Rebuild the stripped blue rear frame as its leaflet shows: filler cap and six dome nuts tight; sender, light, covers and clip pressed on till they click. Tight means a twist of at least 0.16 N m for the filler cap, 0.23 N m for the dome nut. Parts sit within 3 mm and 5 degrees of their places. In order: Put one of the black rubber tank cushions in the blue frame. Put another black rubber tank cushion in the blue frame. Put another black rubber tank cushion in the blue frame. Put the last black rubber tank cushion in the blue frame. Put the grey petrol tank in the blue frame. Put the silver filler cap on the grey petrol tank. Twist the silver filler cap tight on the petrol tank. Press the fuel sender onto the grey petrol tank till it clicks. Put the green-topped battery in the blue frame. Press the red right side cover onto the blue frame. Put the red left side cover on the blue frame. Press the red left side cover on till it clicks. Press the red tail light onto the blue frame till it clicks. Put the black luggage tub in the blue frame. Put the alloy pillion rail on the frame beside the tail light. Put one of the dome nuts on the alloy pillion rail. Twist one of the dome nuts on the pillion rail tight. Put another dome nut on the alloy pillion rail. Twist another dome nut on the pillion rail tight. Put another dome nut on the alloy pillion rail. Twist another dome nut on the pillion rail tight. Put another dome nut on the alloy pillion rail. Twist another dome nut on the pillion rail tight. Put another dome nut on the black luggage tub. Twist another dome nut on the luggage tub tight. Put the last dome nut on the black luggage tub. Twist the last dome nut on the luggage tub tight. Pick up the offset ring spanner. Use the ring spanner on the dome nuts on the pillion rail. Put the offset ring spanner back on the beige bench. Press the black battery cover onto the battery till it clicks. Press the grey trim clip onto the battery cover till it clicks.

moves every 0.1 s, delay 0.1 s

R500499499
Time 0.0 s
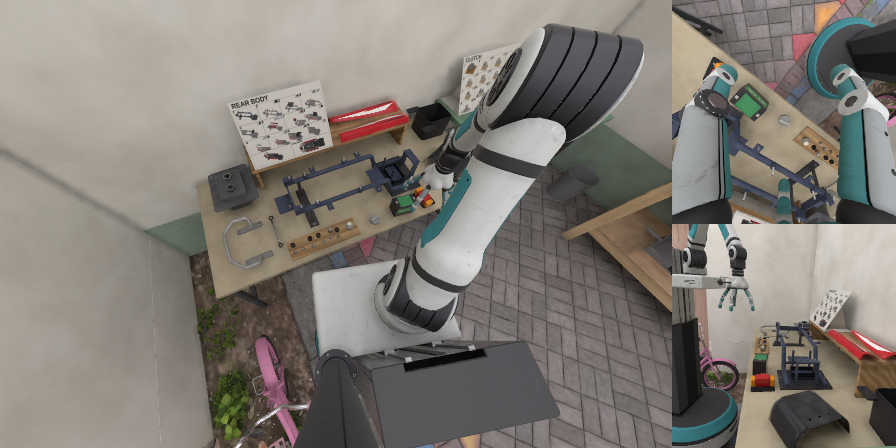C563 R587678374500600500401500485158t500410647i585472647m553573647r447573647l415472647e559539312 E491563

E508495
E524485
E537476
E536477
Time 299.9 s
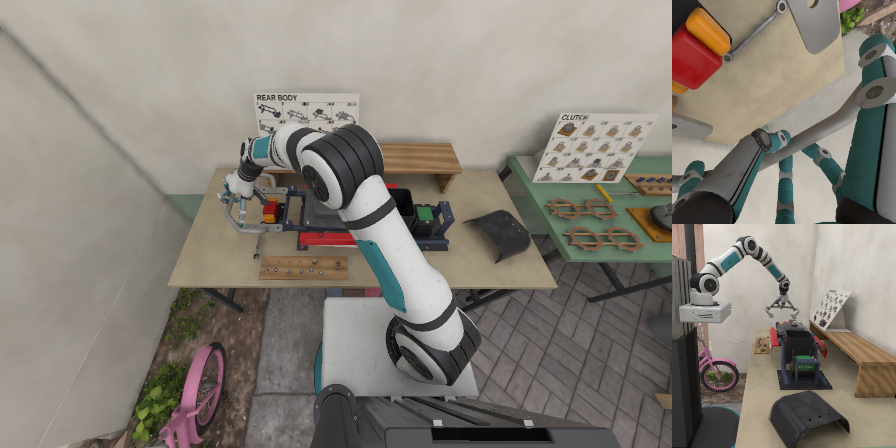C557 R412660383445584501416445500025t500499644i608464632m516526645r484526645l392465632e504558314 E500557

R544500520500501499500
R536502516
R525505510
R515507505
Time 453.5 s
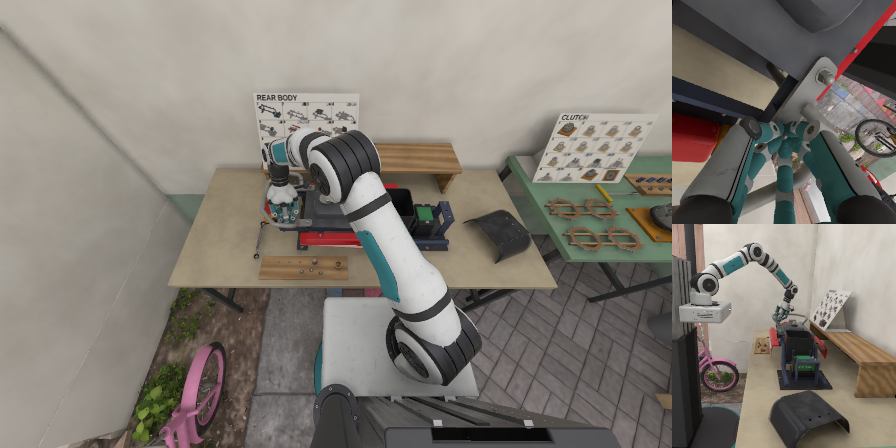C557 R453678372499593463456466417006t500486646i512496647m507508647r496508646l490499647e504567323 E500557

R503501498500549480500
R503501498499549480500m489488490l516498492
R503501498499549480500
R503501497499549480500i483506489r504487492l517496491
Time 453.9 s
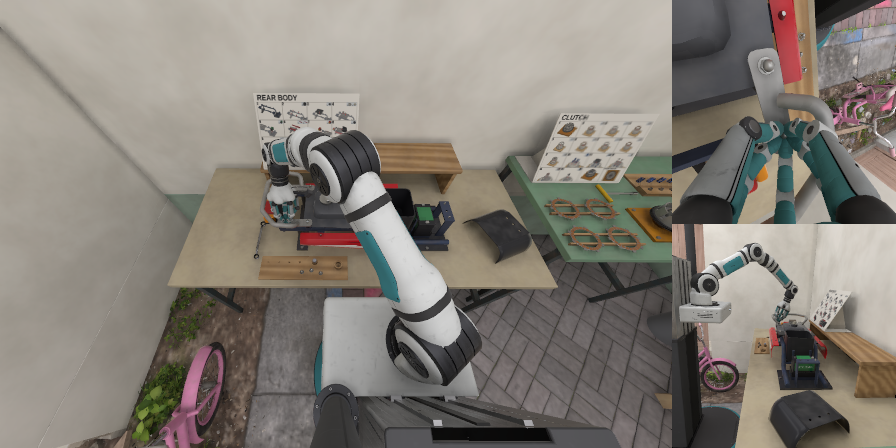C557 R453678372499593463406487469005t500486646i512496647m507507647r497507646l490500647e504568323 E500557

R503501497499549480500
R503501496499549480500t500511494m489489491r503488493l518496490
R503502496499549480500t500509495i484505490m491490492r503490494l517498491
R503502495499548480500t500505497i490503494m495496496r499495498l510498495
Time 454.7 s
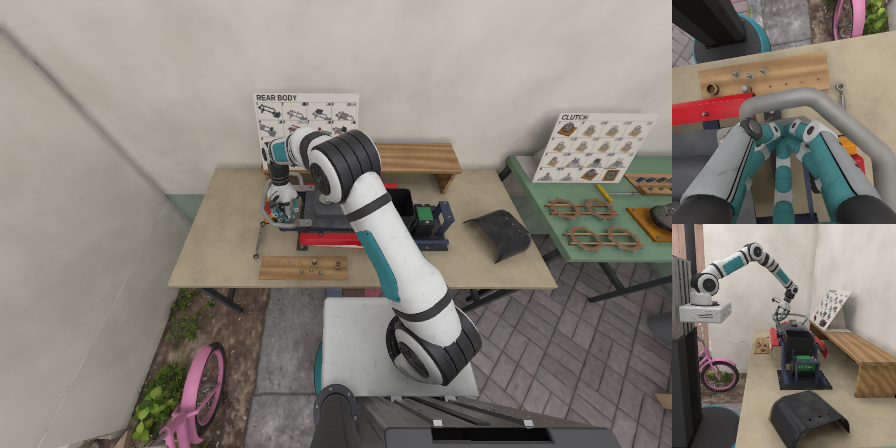C557 R453677373499593463464534587003t500488645i510498646m505507645r494506646l491495647e504567323 E500557

R501503495499549480500
R501503495499549481500m497496498
R501503495499549481500
R501503495499549480500
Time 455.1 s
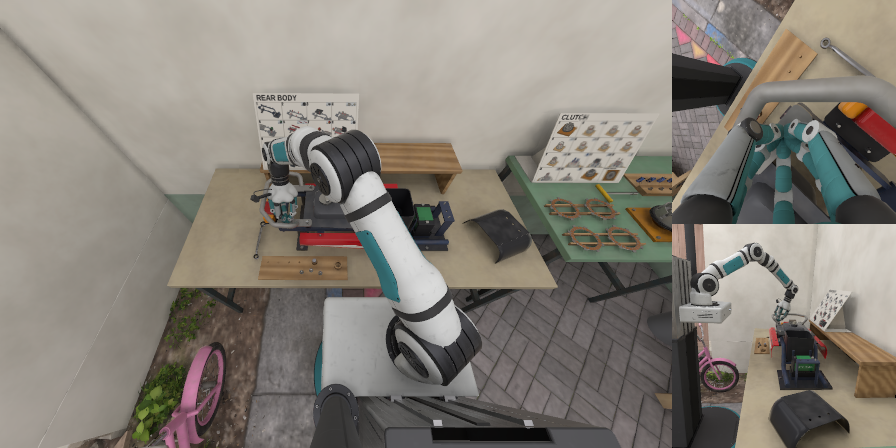C557 R453677373499593463548533582002t500489645i509496646m505507645r495506646l490496647e504567323 E500557

R500503496499549480500i493503497m496496497l512502494
R500504496500549480500
R500504496500549480500i495503498
R500504496499548481500
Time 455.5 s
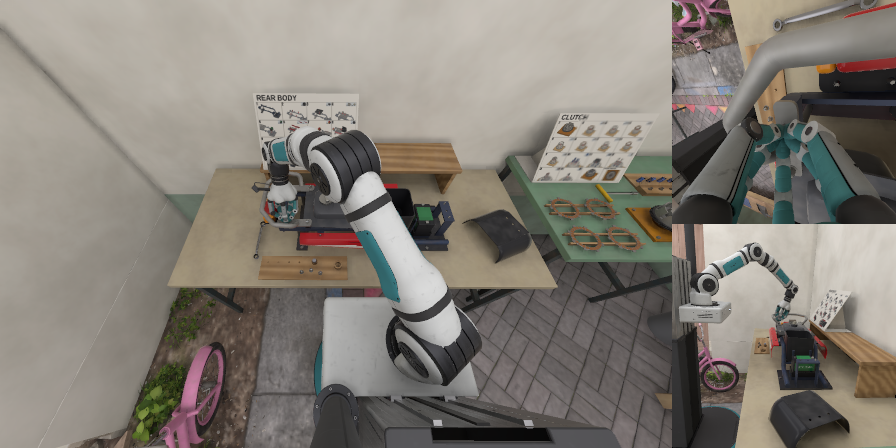C557 R453677373500593463596511527002t500489645i509496646m505507645r494506646l490497647e504567323 E500557

R500505496499548481500i494503497m496495497r505494496l510503495
R501505496500549480500
R501505496500549480500l510503494
R501505496500548481500r505493495
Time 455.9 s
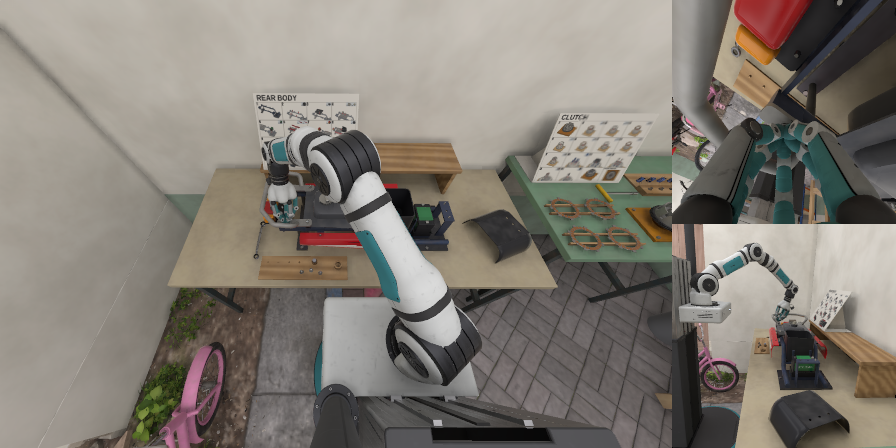C557 R453677373500593463593487466003t500489645i509497646m505506646r495508647l490498648e504568323 E500557

R501505496499534487500
R500504496499515494500
hold
hold
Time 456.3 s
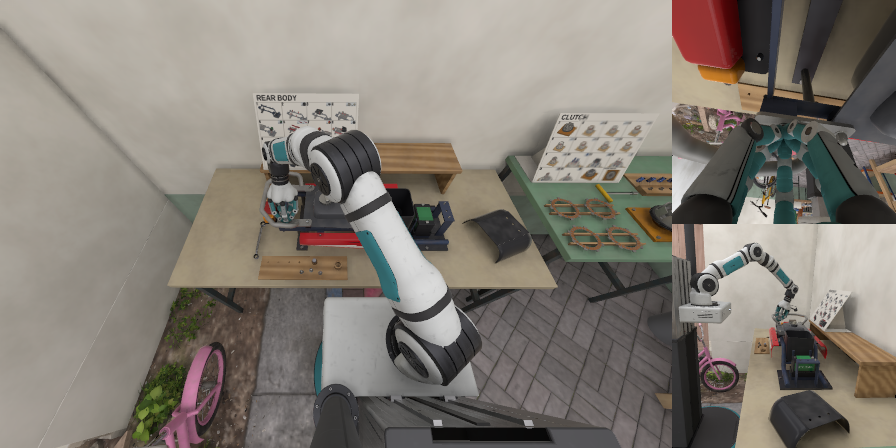C557 R453677373500593463570474434003t500491644i508496646m506506646r495508647l490497647e504568323 E500557

R501499499500500500500
Rl509503495
Ri494503496
Rl509503495
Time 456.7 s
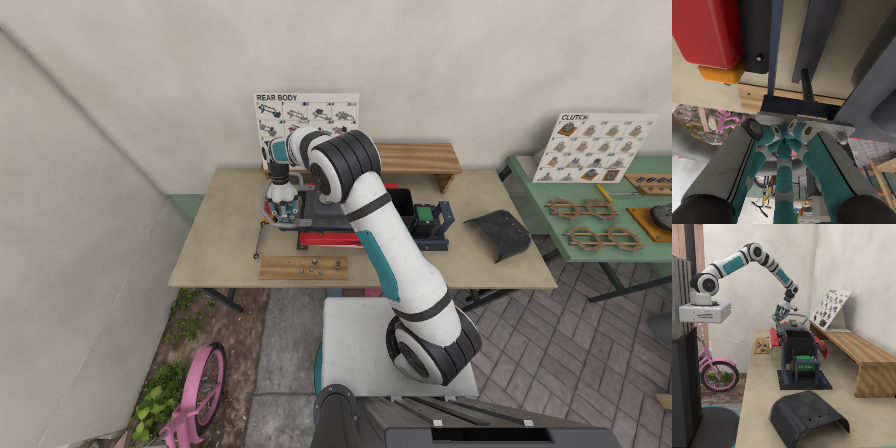C557 R453676373500593463570473434003t500490644i509496646m507506646r495508647l491497647e504567323 E500557

hold
Rm494495496
Rt500501500i495503497m495496497r504494496l508503496
R501501498t500499501i502501500m499501500r501497499l501501499
R501504497t500502501m498501500r503494502
R501505497i501501500r502497501
Rt500499500i498501499m497497498r503495496l504501498
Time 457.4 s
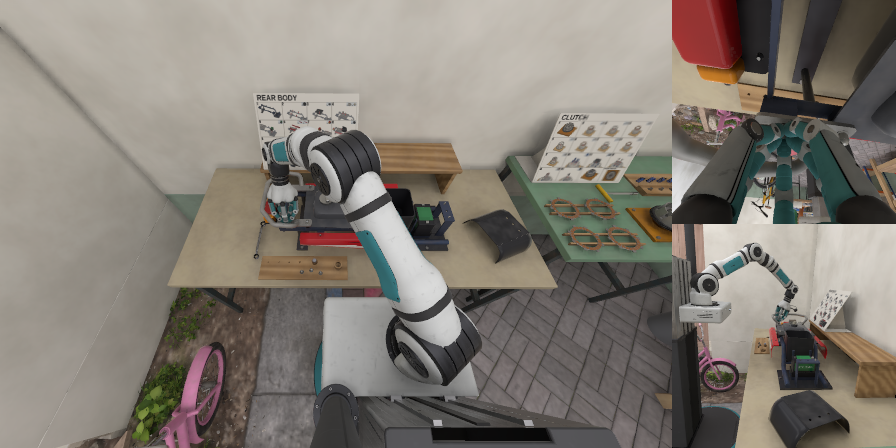C557 R453677373499593463570474433005t500490646i512496647m506509647r494509651l490497647e504568324 E500557

R501503497500501500500t500503498i492503496m494491495r508489490l510503495
Rt500507495i487504492m491487491r511485486l515504491
R501503498t500509495i485505491m491486490r513484486l516505490
R501502498t500504498i492503496m495493495r507491494l509503495
R501501498500499500500t500499501i500500501m499500500r500500501l500501500
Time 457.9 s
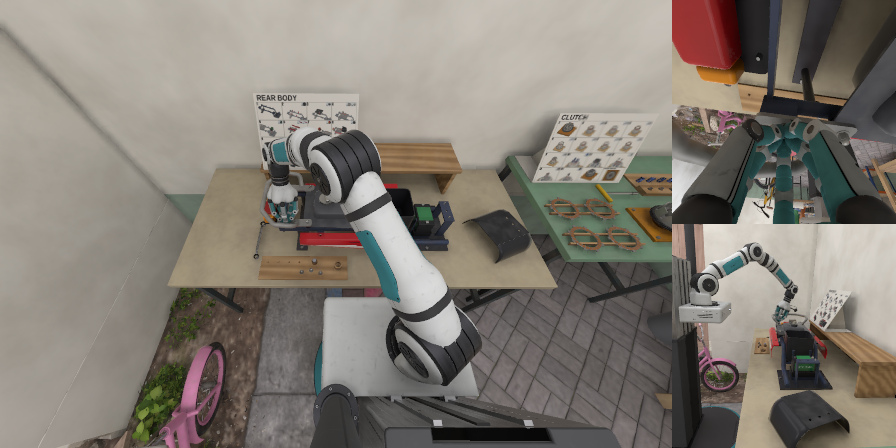C557 R453677372499593463569474433003t500490645i510496646m505508646r495507648l491497647e504567324 E500557

R501500498i502500500m501501500r499501500l499500500
R501500498500499501500t500498500m501501500r499501500l499500500
R501499498t500498500i501500500m501501500l499500500
R501498498500499501500t500497500i502499500r499501500l499499500
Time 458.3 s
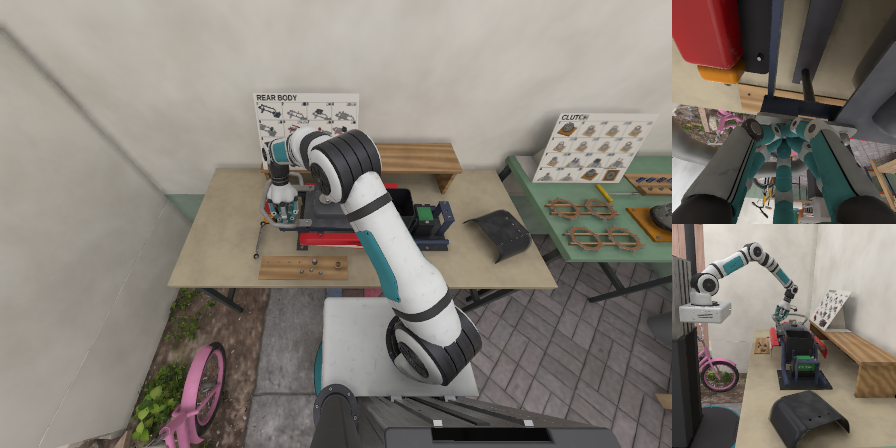C557 R453677372499593463570474433007t500489645i512496646m507509647r493509649l489497647e504567323 E500557

R501498498500490504500t500494500i505498500m503504499r498503499l495498499
R501498499500471511500t500492501i507498500m504505500r496506499l494498500
R501499499500457517500t500495501i505499500l495498500
R501499499500452520500t500499501i501500500r498503499l497499500
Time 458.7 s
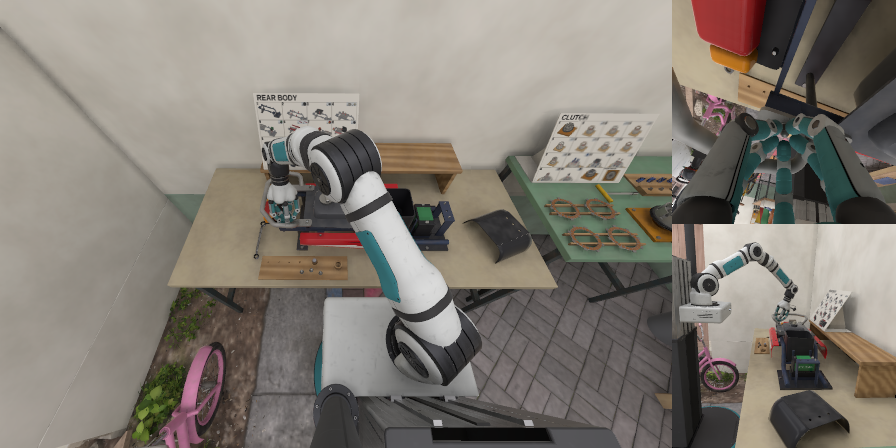C557 R453677372500593463588483456018t500482646i518494646m510513647r491513647l485495647e504567323 E500557

R501499499500452520500
R501498499501452520500
R501499498500452520500m500500499
R502499498500451519500l496501501
